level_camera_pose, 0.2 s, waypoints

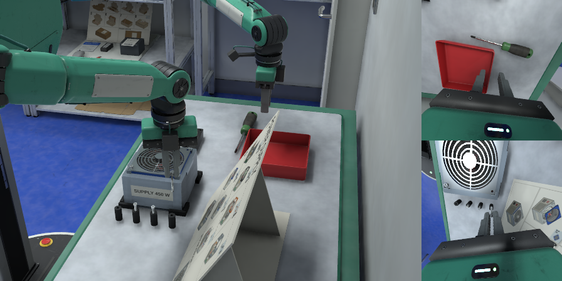R -87 650 956, 0 100 0, 99 0 11, 8. L 146 666 1294, 0 100 0, 21 0 98, 30. Base. Camera 795, 0 52 86, 100 0 0
R478662489500600500599500511008 L536667574500600500521500598030 B500500500

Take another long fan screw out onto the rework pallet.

R478664486501600500595499469000
